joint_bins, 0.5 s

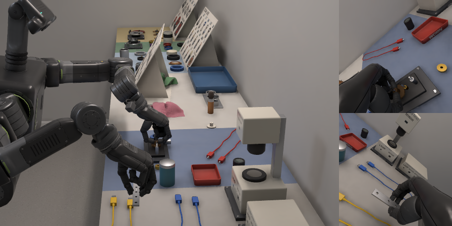R joints 119 99 -87 119 -96 76 -158, 405 -455 127, -1 0 -100, 100 -3 -1, 10, tips 15 34 124, 23 59 125, 6 59 125, -10 38 58, -22 41 51. L joints 94 21 -84 113 50 -95 87, 489 1 30, 0 0 -100, -100 2 0, 2, tips 18 -32 106, 19 -55 108, 6 -44 74, -10 -40 66, -22 -39 59. Torso joints 175. Base. Camera 381 -1491 733, 9 93 -37, 99 -10 0

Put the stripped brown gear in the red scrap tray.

128 128 128 128 128 128 128 0 128 128 128 128 128 128 128 128 128 128 128 128 128 128 128 129 127 129 128 130 127 128 0 128 124 127 128 132 126 128 128 125 128 128 125 128 128 125 128 128 128 128
